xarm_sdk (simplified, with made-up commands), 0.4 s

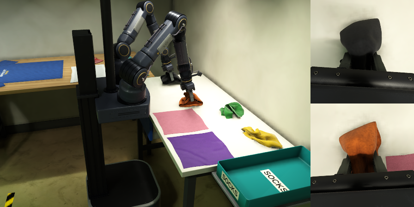R 464 -6 843, 26 0 -97, 0 -100 0, 39. L 460 353 846, 30 0 -95, 0 -100 0, 35. Base. Camera -187 -1434 1568, 25 86 -44, 96 -28 1
right.set_servo_cartesian([463.8, -6.0, 842.8, 179.9, -14.8, 0.2])
right.set_gripper_position(304)
left.set_servo_cartesian([460.2, 352.5, 846.1, 179.8, -17.7, 0.3])
left.set_gripper_position(273)
base.move(0.0, 0.0, 0.0)

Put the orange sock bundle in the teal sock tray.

right.set_servo_cartesian([463.8, -5.1, 826.9, 179.9, -14.9, 0.2])
left.set_servo_cartesian([460.4, 352.8, 855.1, 179.8, -17.7, 0.3])
left.set_gripper_position(229)
base.move(0.1, -0.1, 0.0)
